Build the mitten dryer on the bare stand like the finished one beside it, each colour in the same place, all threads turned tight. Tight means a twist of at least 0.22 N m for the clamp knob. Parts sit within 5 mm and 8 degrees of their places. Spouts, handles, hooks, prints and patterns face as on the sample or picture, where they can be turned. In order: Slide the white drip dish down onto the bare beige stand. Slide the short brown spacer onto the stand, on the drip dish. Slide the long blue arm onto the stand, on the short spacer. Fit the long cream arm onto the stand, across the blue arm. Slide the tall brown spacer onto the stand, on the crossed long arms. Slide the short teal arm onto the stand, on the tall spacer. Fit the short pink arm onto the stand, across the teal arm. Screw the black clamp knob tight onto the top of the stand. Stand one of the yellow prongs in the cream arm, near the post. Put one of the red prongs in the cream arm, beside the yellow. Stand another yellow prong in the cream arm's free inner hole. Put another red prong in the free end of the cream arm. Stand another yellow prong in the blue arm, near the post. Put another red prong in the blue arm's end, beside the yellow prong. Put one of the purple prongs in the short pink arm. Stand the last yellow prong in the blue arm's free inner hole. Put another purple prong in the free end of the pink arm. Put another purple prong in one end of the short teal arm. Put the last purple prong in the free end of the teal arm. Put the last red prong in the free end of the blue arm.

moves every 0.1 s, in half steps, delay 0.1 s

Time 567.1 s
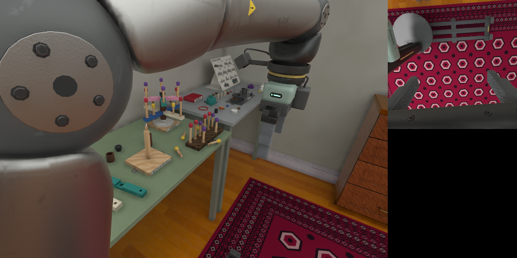C527 R542549342500600500554500584110e478501279

hold
B500498500
B500492500
B500484500
B499476499
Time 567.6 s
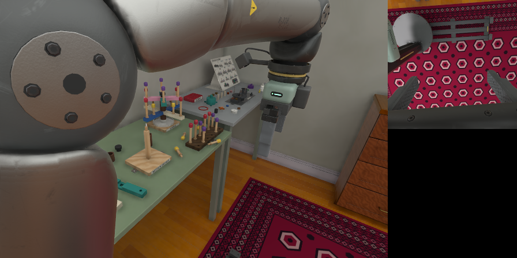C527 R544549345500600500554500584110e480501282

B499469499
B500462499
B499455499
B498450499
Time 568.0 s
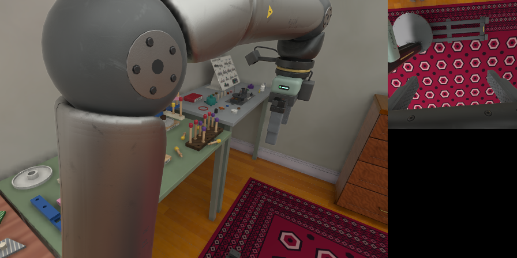C527 R553549359500600500554500584110e489501296

B499445499
B500441499
B499437499
B498434499
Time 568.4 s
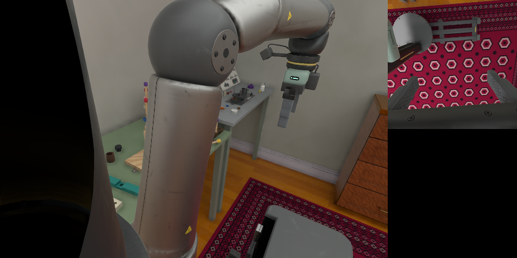C527 R568549380500600500555500584110e504501318

B499433499
B500432499
B499431498
B498432498
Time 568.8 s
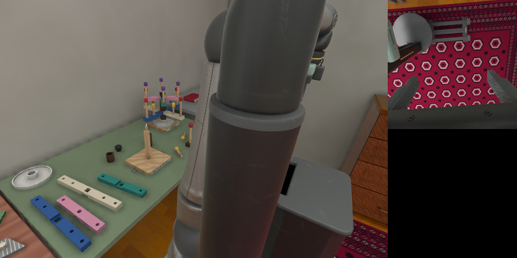C527 R586549406500600500555500584110e521501343

B499434499
B500436499
B500440499
B499444499
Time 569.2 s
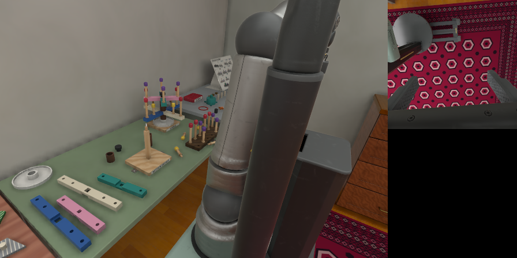C527 R600549427500600500555500583110e534501361

B499449499
B500455499
B500461499
B500468499
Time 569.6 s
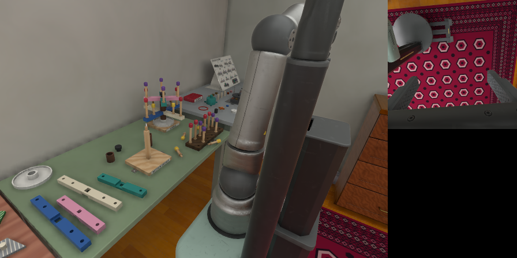C527 R614549446500600500555500583110e549501384

B500475499
B500482500
B500490500
hold
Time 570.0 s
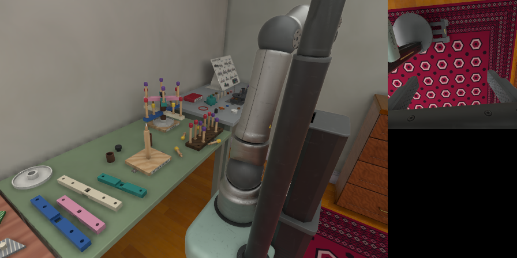C527 R619549454500600500556500583110e554501391

hold
hold
hold
hold
E513504
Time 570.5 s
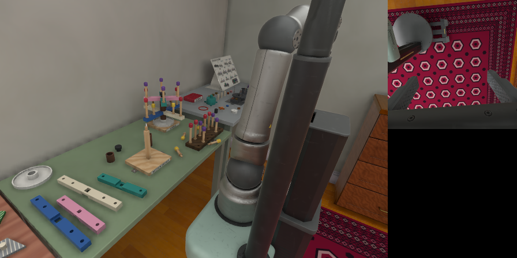C527 R619549453500600500556500583110e554501391

E539513
E573525
E604535
E625542
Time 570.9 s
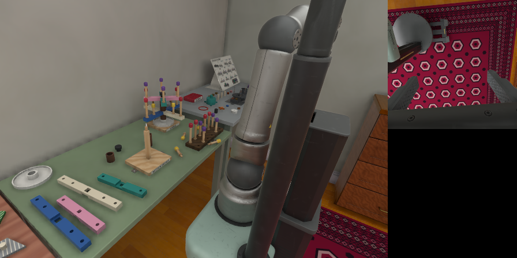C527 R619549453500600500556500583110e554501391

E632544
E625542
E602534
E568523
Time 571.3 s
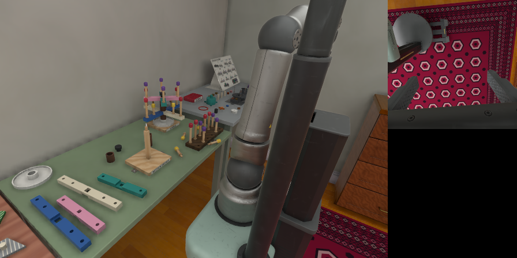C527 R619549453500600500556500583110e554501391

hold
hold
hold
hold
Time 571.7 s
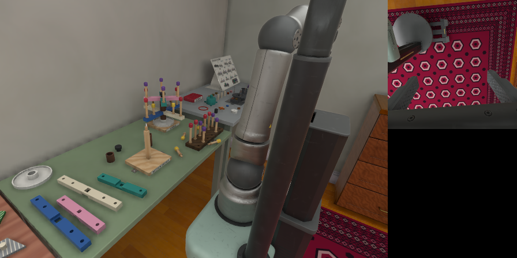C527 R619549453500600500556500583110e554501391

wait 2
R497500505500500500460
R477502529500500500460
R453506556500500500460
R436510570
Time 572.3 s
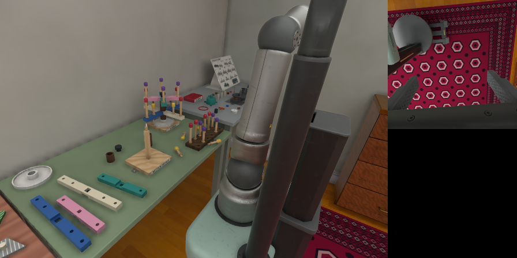C527 R614550460500600500556500583110e554501393

R428514573
R423518570500500500476
R419520565
R415522561
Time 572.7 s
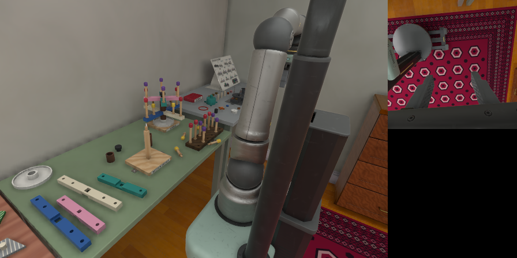C527 R597553475500600500556500583059e552502397

R412524553
R407524547503496500500
R406524543504490499500
R405526535507480497500
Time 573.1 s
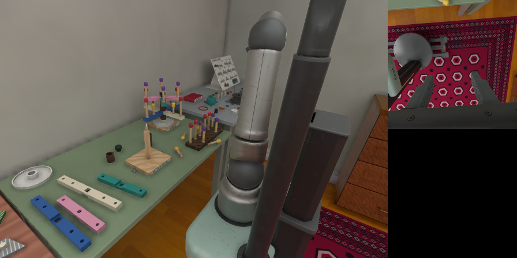C527 R576559486501600501553499585059e548502399

R404528531511470494500
R402528525512466493500
R400528522512466493500
R400528516512466493500
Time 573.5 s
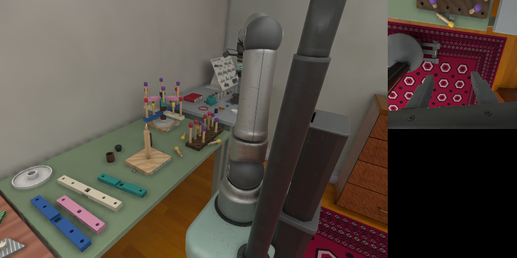C527 R554565492505599510530489595059e545501396

R399528512511466494500
R398528508511466494500
R400528504512466493500
R399528499512466493500
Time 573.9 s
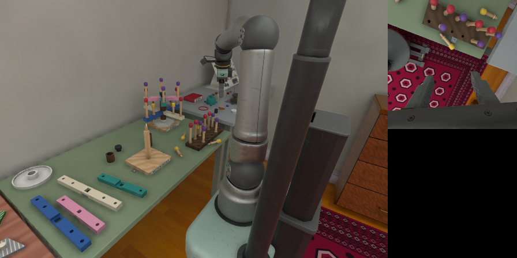C527 R531572494507598520503479598059e541501394

R398528495511466491500
R398528492509466492500
R399528489511466494500
R397528488512466493500
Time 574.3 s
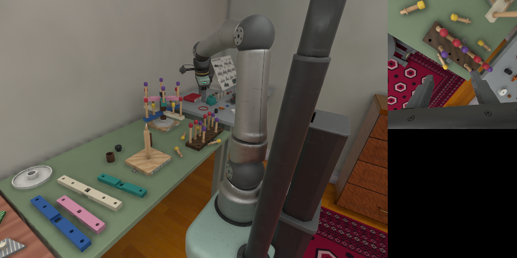C527 R508578493506595530476472593059e538501394

R398528485512466493500
R400528481511466494500
R400528478511466494500
R400528475511466494500
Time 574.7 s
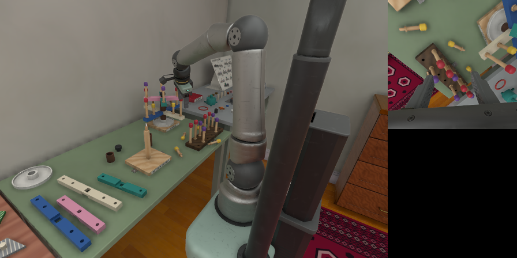C527 R485584488502592540451466580059e534502396

R401528472511466494500
R401528472512466493500
R401528470512466493500e473510524
R401528467511466494500
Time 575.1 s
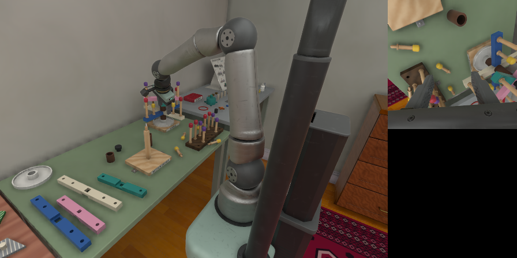C527 R463591482496588547430464561059e528503400

R402528468511466494500
R401528464512466493500
R403528463512466493500
R403528460509466492500
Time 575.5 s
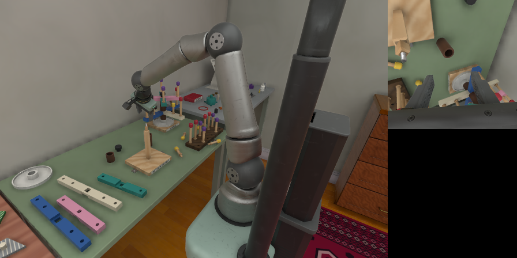C527 R441597474487584553414464537059e519507405

R410526462509468492500
R447516476507480497500
R484504493
hold
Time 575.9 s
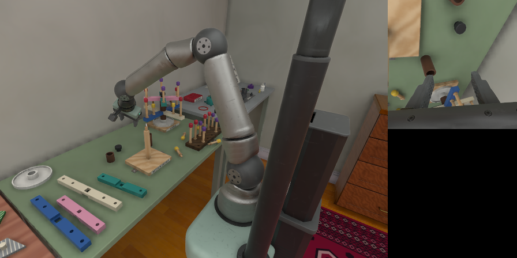C527 R429601469482582554409466522059e513510407

hold
R484492480502494499500
R463484458503486497500
R438494445506478495500
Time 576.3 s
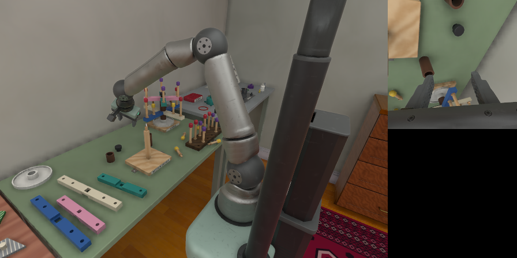C527 R424599464480582554407466517059e512509406

R420512446511470494500
R410526449511468494500
R411532451511468494500
R411536454511468494500
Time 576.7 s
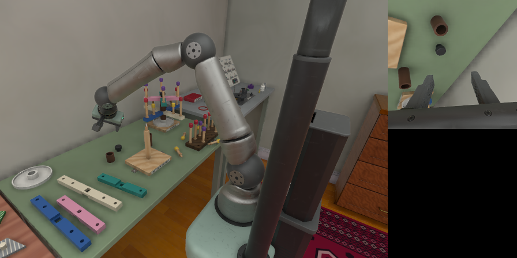C527 R406604453471579555405471492059e501515406

R412538455511468494500
R414540457511466494500
R412542455511466494500e441546509
R414540454511468494500
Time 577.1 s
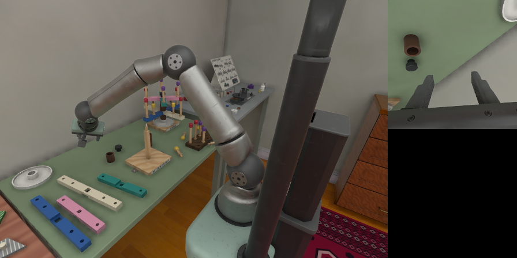C527 R386613442462576552409478466059e487524408

R415540453511468494500
R414540451511468494500
R415540453511468494500
R415542453511468494500
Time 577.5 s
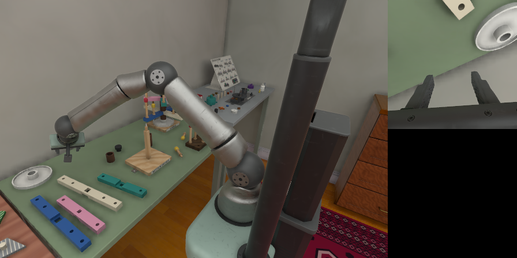C527 R367622432453574548419486443059e474536407

R414540451511466494500
R414542454511466494500
R416544460511468494500
R429544475509472495500
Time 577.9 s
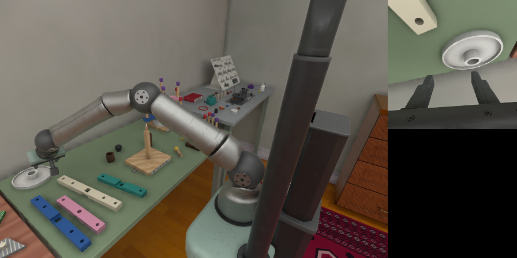C527 R348632421446574541436496424059e462553404

R446540490507478497500
R472522500504488499500
R491508502
hold
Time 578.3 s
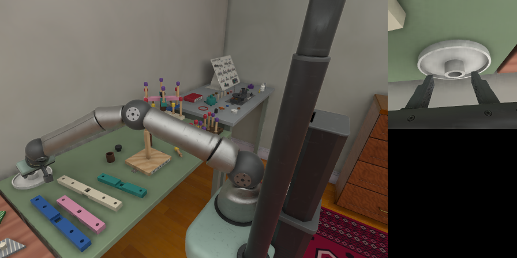C527 R340637420443573538444500417059e458563404

hold
R484512505
R467526514
R466538515
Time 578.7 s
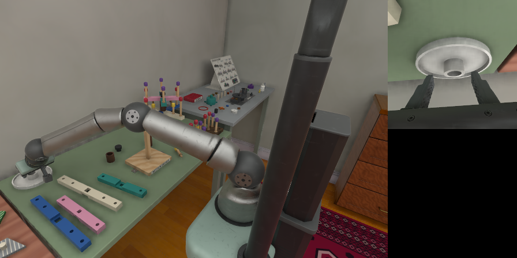C527 R336640422443573538444500417059e455569403

R474532516500500500500
R486518511
hold
hold
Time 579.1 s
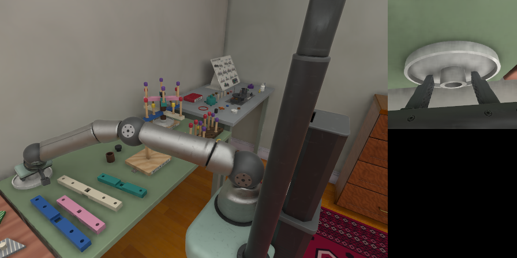C527 R333645424444573538444500417059e453577402

hold
R500500500500500500460
R500500500500500500460
R500500500500500500461
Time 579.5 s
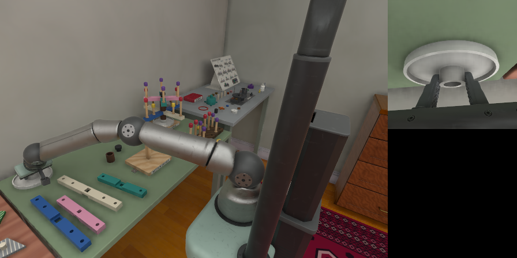C527 R333645424444573538444500417038e453577402

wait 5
R517484496
R536466494
R559448503500508500500e538406521
R575442514499516498500e545400518
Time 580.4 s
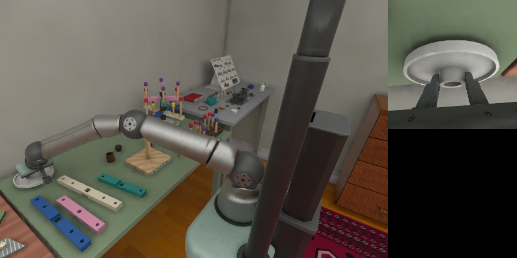C527 R339640423444573539443500418038e458563405

R583436523499524498500e548404508
R584436530499530498500e544416500
R582438534500532500500e544424498
R581436537502534499500
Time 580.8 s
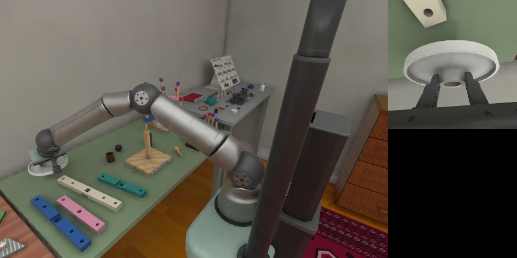C527 R357626429452573548429499430038e469543406

R583438539500534497500
R584442537499532498500
R587444538500532500500
R587446535500532500500
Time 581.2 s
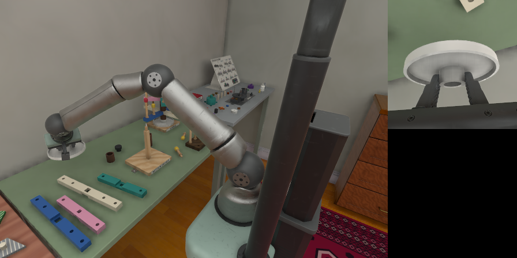C527 R375612437465573558414499449038e479530405

R589450534499532498500
R592452534499532498500
R593454533502534499500
R596456533502534499500
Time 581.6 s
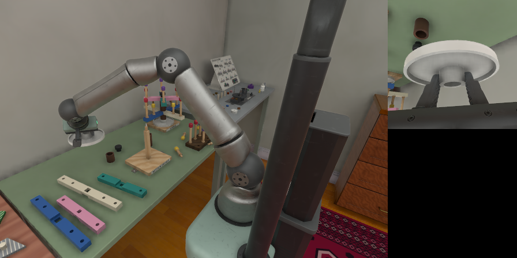C527 R396602444480573565404499471038e491520403

R596458530499532498500
R598462529499532498500
R599466528500532500500
R601468526500532500500
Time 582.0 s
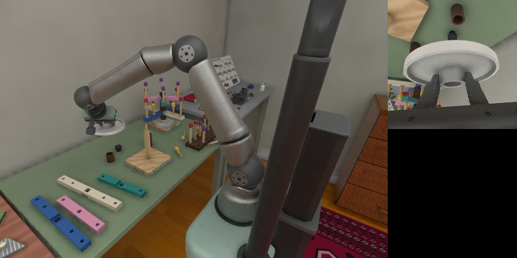C527 R417593451496573568400499495038e503512400

R604472524499532498500
R603480522499532498500
R598490519499532498500
R588502516499528498500
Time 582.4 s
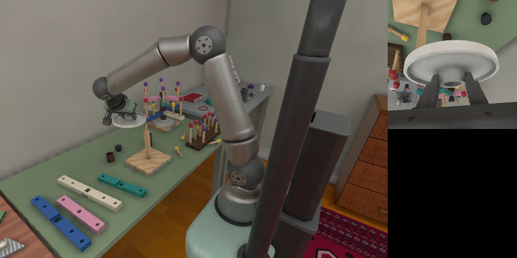C527 R440588456513573567402499520038e513506396

R559516509502520499500
R529524505502512499500
R508520501
hold
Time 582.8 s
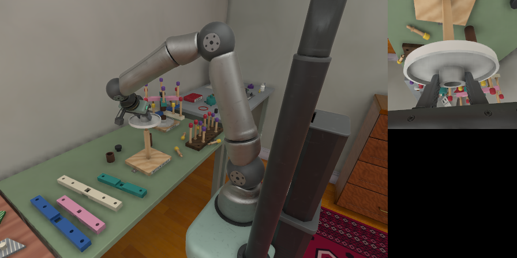C527 R451591458522573565405500533038e514506396

hold
R498498501
R500502500
R500516500
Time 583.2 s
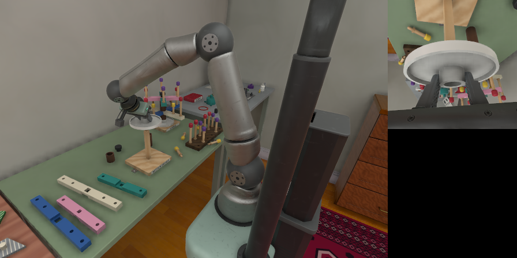C527 R451592458522573564405500532038e514506396

R500530500
R500538500
R500540497e485510517
R499542498
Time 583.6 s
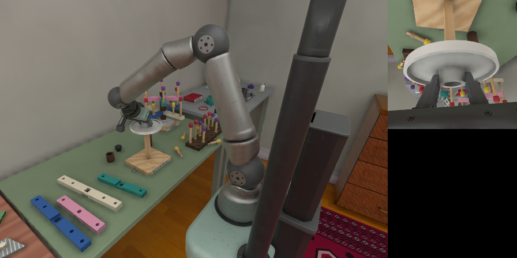C527 R451600458522573565405500532038e511508399

R501546502
R500566500
R500584500
R500594500
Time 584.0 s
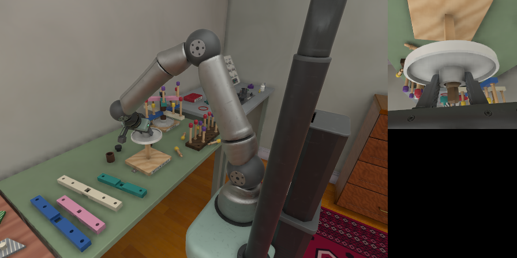C527 R451612458522573565405500533038e507510402

R499598498
R499594498
R502582499
R502558499
